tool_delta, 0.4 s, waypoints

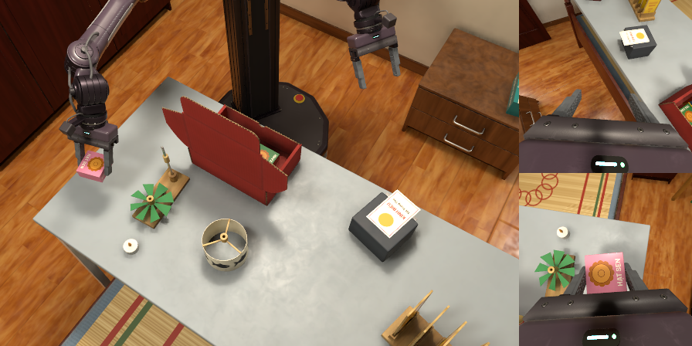R -436 1082 650, -14 88 -46, -95 0 31, 63. L 284 1001 856, 26 77 -59, -91 0 -40, 88. Base. Camera 1205, -2 87 50, 100 2 0

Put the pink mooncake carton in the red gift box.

R387467406495500508490 L500500500 B500500500
